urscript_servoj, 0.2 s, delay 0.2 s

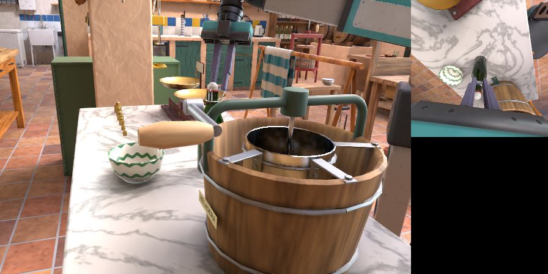R joints 90 100 170 25 -103 -93, 166 -663 1066, 42 6 -91, -14 99 0, 20. Torso joints 669. Camera 956 -309 1228, -85 -41 -34, -45 89 3
servoj([1.5642, 1.7453, 0.170, 0.4435, -1.7898, -1.6205])
rq_move(216)
set_torso([0.669])

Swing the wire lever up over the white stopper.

servoj([1.4286, 1.8019, 0.171, 0.1336, -1.7977, -1.5432])
rq_move(255)
